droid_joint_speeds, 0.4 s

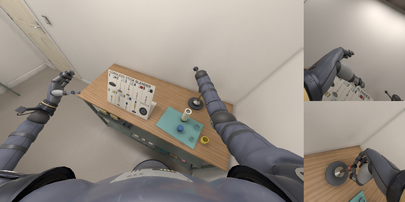R joints 44 15 -16 48 -15 -84 83, 649 -406 174, 0 0 -100, 18 -98 0, 4, tips 18 33 106, 18 58 108, 6 44 65, -10 42 57, -22 42 52. L joints -16 54 8 94 3 40 125, 502 385 436, 43 -90 6, -80 -41 -43, 96, tips 15 12 123, 21 -106 124, 4 -106 125, -13 -107 122, -28 -104 102. Torso joints 929. Camera 122 0 809, 57 0 -82, -1 -100 0

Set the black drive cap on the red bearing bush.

[0.00, 0.00, 0.00, 0.00, 0.00, 0.00, 0.00, 0.96, 0.002, -0.007, 0.003, -0.002, 0.013, 0.007, 0.000, 0.000, 0.000, 0.000, 0.000, 0.000, 0.000, 0.000, 0.000, 0.00, 0.00, 0.00, 0.00, 0.00, 0.00, 0.00, 0.00, 0.000, 0.000, 0.000, 0.000, 0.000, 0.000, 0.000, 0.000, 0.000, 0.000, 0.000, 0.000, 0.000, 0.000, 0.000, 0.000]
